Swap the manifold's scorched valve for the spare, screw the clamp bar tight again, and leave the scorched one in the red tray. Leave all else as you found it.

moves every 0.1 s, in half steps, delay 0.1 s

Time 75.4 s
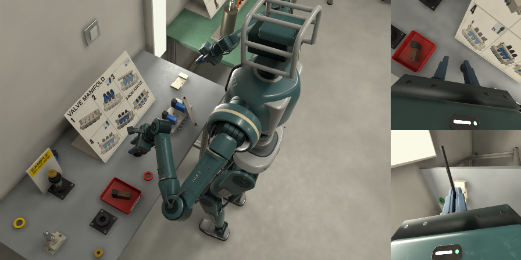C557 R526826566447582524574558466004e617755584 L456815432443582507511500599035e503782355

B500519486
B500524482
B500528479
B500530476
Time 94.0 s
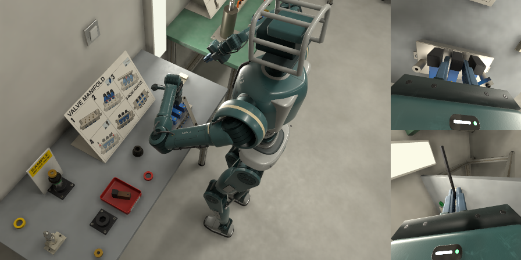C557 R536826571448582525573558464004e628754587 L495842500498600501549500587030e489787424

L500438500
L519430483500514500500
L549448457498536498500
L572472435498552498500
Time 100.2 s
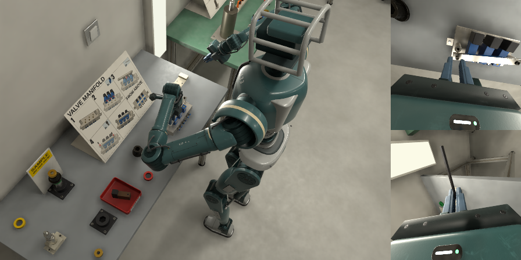C557 R536826571448582525574558464004e628754587 L496830477499600500542500591017e484779402

L498508504502400500500
L498508504500402500500
L500512504500406502500
L500516502500414502483
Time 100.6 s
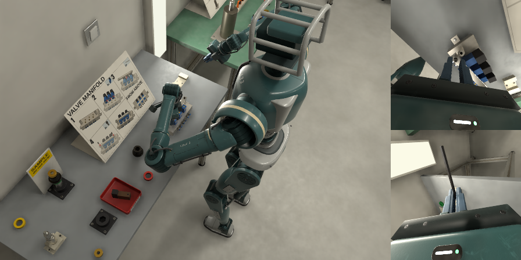C557 R536826571448582525573558464004e628754587 L495832478499600500469499595017e487784403

L500512500500446500500
hold
L500502500500498500500
L500500500
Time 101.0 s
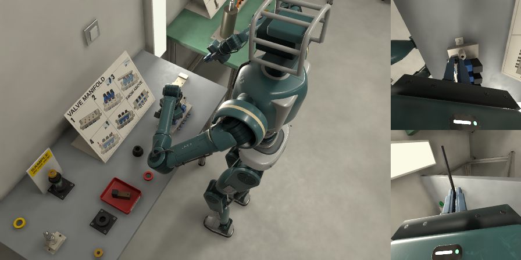C557 R536826571448582525573558464004e628754587 L495834478499600500440499580009e489788403

L500494500
L500486500
L498488500
L494494502
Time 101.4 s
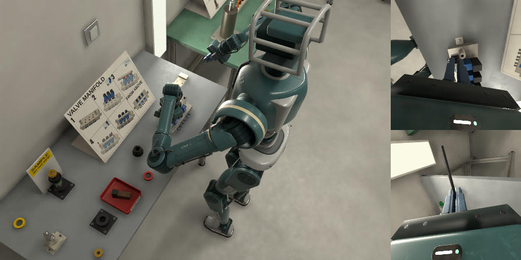C557 R536826571448582525574558464004e628754587 L495832478499600500440499580008e489787403

L488498505
L483500509
L483500509
L486502507
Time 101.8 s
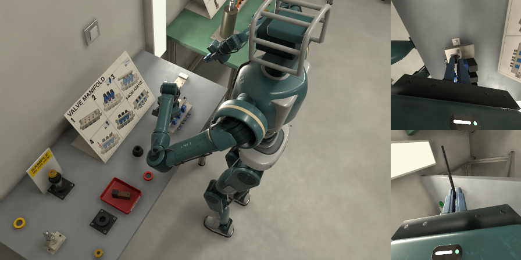C557 R535826571448582525574558464004e628754587 L492832479499600500440499580008e488786404

L492506502
L498508500
L498506500
hold
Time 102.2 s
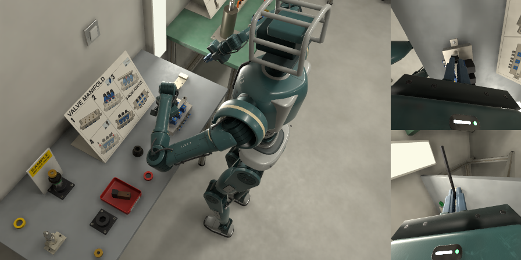C557 R536826571448582525573558464004e628754587 L491833479499600500440499580008e488787404

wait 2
L498504500502508500500
L498504500500550500500
L498504500500594502500
L498504502500614502500
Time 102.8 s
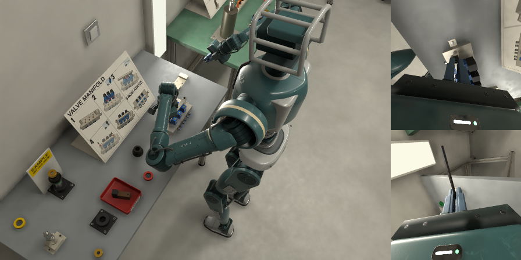C557 R536826571448582525573558464004e628754587 L491833479499600501473499596008e487784404

L498504502498618500500
L498502502498620500500
L498502502500618500500
L498502502500618500500
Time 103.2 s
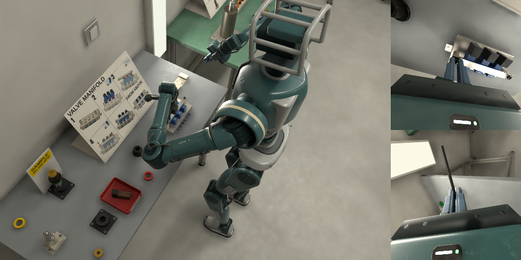C557 R536826571448582525573558464004e627754587 L491833479499600500558500582008e484779404

L498502502500620502500
L498502502500620502500
L498502502500618500500
L498502502498618500500
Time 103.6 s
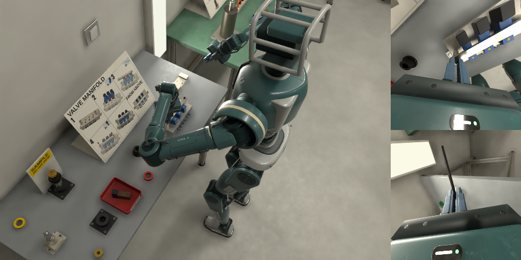C557 R536826571448582525573558464004e628754587 L491833479499600501600501506008e481774404

L498502502498620500500
L498502502500620500500
L498502502500618500500
L498502502500618502500
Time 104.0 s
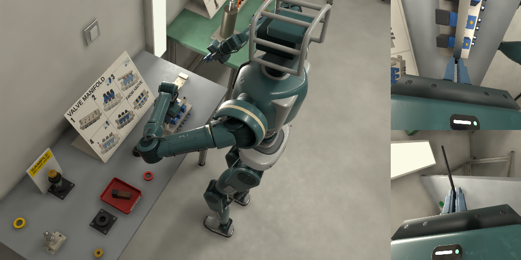C557 R536826571448582525573558464004e628754587 L491833479499600500575501434008e480770405

L498502502500620502500
L498502502498620500500
L498502502498620500500
L498502502500620500500e492474506
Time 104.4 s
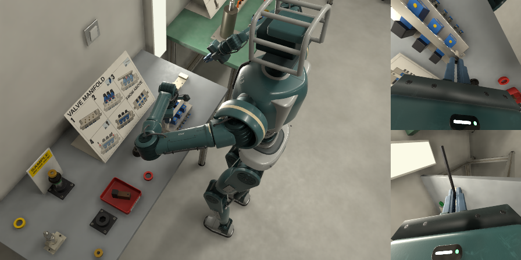C557 R536826571448582525573558464004e628754587 L491833479499600500484500401008e478765406

L498502502500620500500
L498502502498618502500
L498502502498610502500
L498502502500570500500
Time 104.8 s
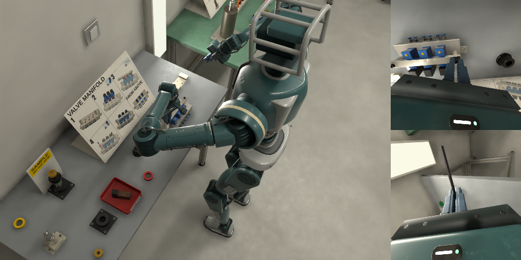C557 R536826571448582525573558464004e628755587 L491833479499600500420499440008e477761407

L498502502500526500500
hold
hold
L500500500
hold
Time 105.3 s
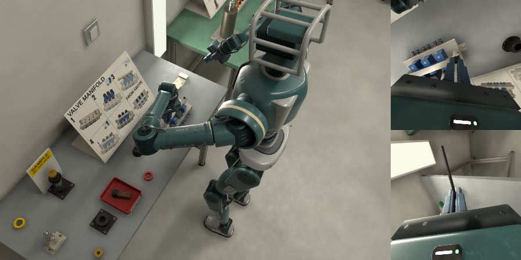C557 R536826571448582525573558464004e628754587 L491833479499600500409499458008e477760407

hold
hold
L500500500500500500514
L500500500500500500509
hold
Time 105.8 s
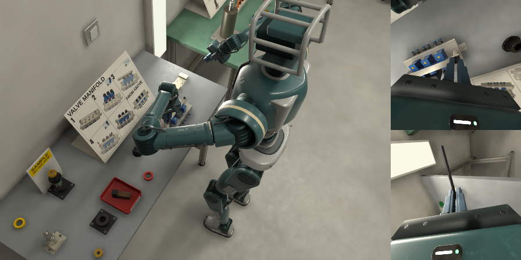C557 R536826571448582525573558464004e628754587 L491833479499600500409499458013e477760407

hold
L500500500500482500500
L498502502502436500500
L498502502502398500500
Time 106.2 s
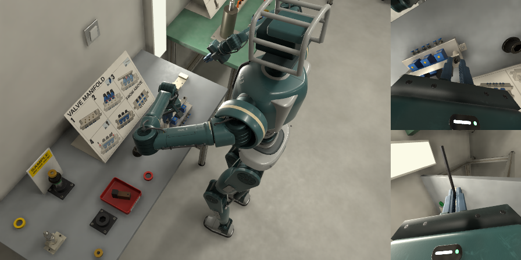C557 R536826571448582525573558464004e628754587 L491833479499600500415499448017e477761407

L500502500500384500500
L500500500502382500500
L500500500502382500500
L500500500502382500500
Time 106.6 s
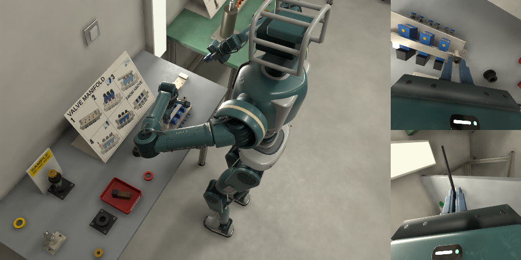C557 R536826571448582525573558464004e628754587 L491833479499600500474500403017e478764406

L500500500502382500500
L500500500502382500500
L500500498500382500500
L500502500502382500500
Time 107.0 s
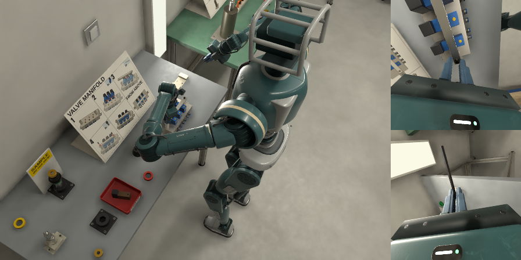C557 R536826571448582525574558464004e628754587 L491833480499600501559501420017e479769405

L500502500502382500500
L500500500502382500500e506514498
L500500500502382500500
L502500500502382500500
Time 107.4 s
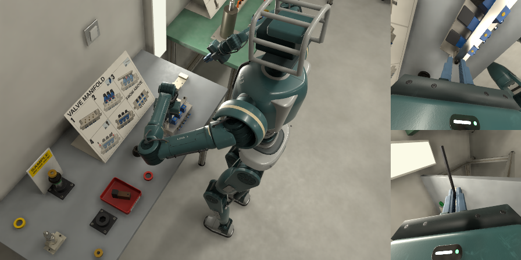C557 R535826571448582525573558464004e628754587 L491833479499600501600501496017e481773404

L502500500500382500500
L500500500500384500500
L500500500502384500500
L500500500502382500500
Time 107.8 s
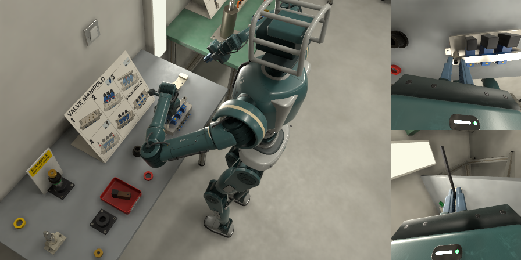C557 R536826571448582525574558464004e628754587 L491833479499600500557500582017e484779404

L500500500500382500500
L500502500500382500500
L500502500502382500500
L500500500502400500483
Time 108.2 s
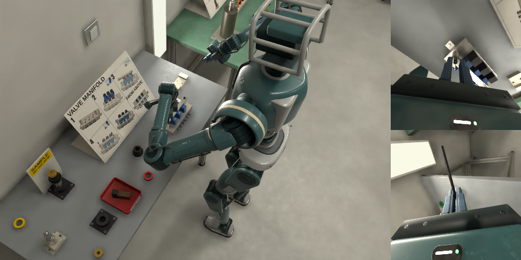C557 R536826571448582525574558464004e628754587 L491833479499600500471499596017e487785404

L500500500500446500500
L500500500
hold
L500500502500520500500
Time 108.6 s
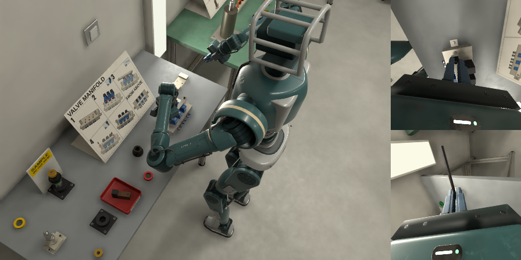C557 R536826571448582525573558464004e628754587 L491833479499600500440499580009e488787404

L500500502500564500500
L500500502500602500500
L500500502500618500500
L500500502500618500500
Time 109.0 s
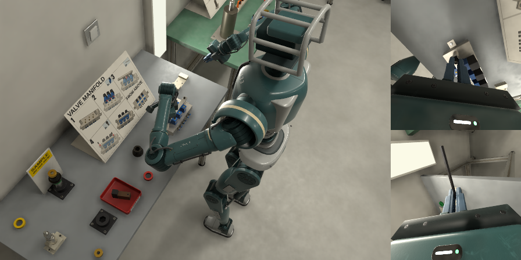C557 R536826571448582525573558464004e628754587 L491833479499600500490500600009e486782404

L500500500500618500500
L500500500500618500500
L500500500498618502500
L498500500498618502500
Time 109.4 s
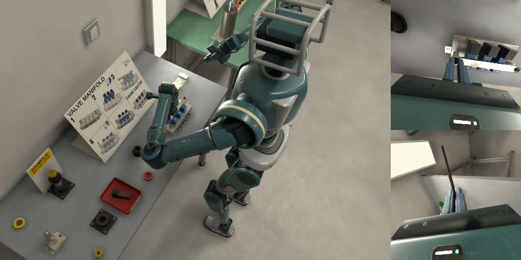C557 R536826571448582525573558464004e628754587 L491833479499600501572500570009e483777404

L498500500498618500500
L498500500498618500500
L498500500498618500500
L498500500498618500500
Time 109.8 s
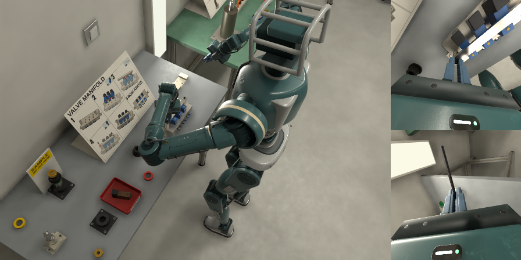C557 R536826571448582525573558464004e628754587 L491833479499600500599501487009e481772405

L498500500500616500500
L498500500500618500500e490472505
L498500500498618502500
L496500502498618502500
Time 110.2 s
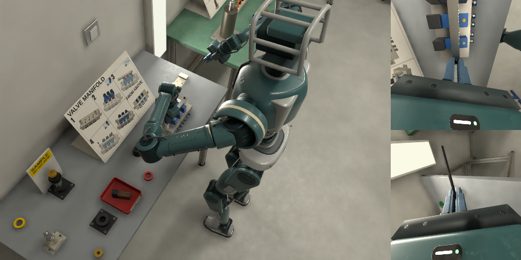C557 R536826571448582525573558464004e628754587 L491833479499600501552501415009e479767406

L496500502498618500500
L496500502498618500500
L496500502500618502500
L498500502500618502500
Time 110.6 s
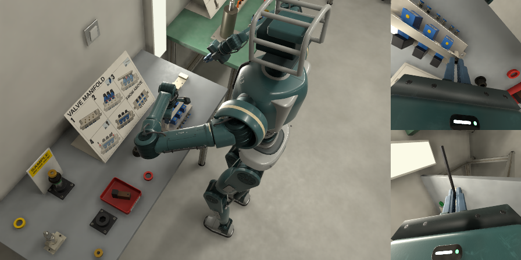C557 R536826571448582525573558464004e628754587 L491833479499600500466500406008e478763406

L498500502498618500500
L498500502498600500500
L498500502500554502500
hold
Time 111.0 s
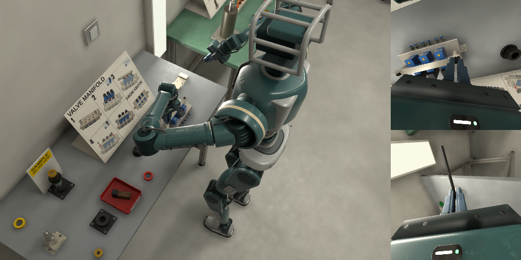C557 R536826571448582525573558464004e628754587 L491834479499600500410500456008e477760407

hold
L498500502500500500515
L498500502500500500509
hold
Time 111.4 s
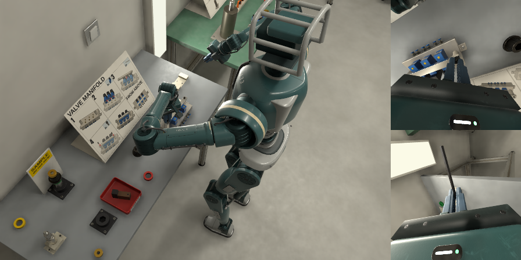C557 R536826571448582525573558464004e628754587 L491834479499600500409499459008e477760407

hold
L500500500500496500500
L500500500500458500500
L500500500502412500500
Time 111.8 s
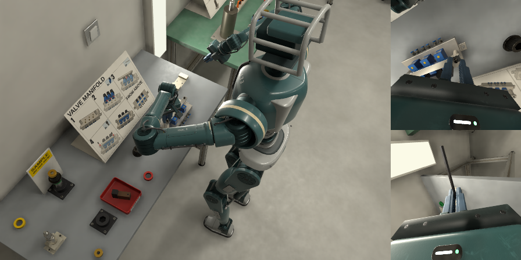C557 R536826571448582525573558464004e628754587 L491834479499600500411499454017e477761407

L500500498502388500500
L502500498502382500500
L500500500502382500500
L500500500502382500500
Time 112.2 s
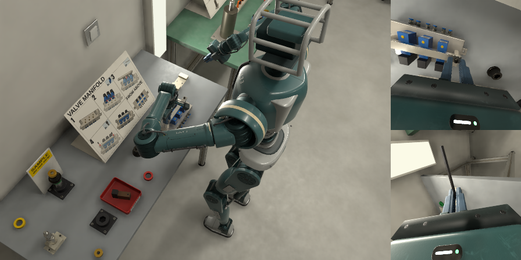C557 R535826571448582525574558464004e628754587 L491833479499600501464500407017e478764406

L500500500500382500500e504514498
L500500500500382500500
L500500500502382500500
L500502500502382500500
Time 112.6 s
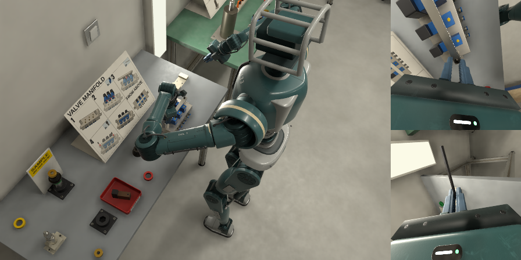C557 R536826571448582525573558464004e628754587 L491833479499600500559501419017e479769405

L500502500502382500500
L500500500502382500500
L500500500502382500500
L500500500502382500500
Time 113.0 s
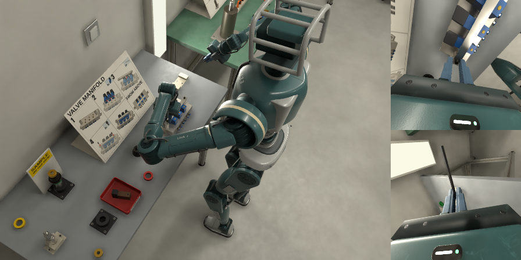C557 R536826571448582525574558464004e628754587 L491833479499600501600501496017e481774404

L500500500502382500500
L502500500500382500500e508518500
L500500500500382500500
L500500500502382500500
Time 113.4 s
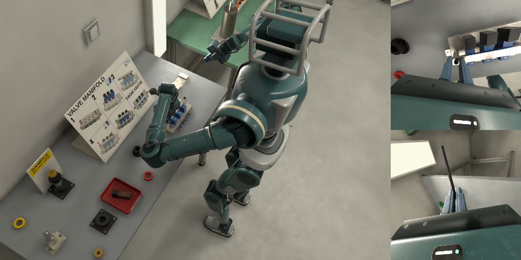C557 R536826571448582525573558464004e628754587 L491833479499600500566500575017e483778404

L500500500502382500500
L500500500500382500500
L500502500500382500500
L500502500502386500483
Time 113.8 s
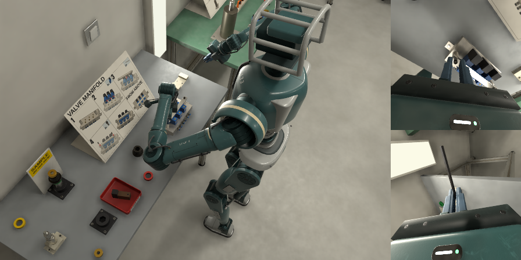C557 R536826571448582525573558464004e628754587 L491833479499600501482499598017e487784404

L500500500500424500500
L500500500500470500500
hold
L500500502500502500500
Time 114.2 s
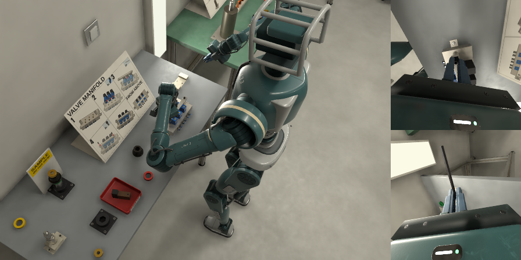C557 R536826571448582525573558464004e628754587 L491834479499600500440499580009e488787404

L500500502500540500500
L500500502500588500500
L500500502500614500500
L500498502500618500500
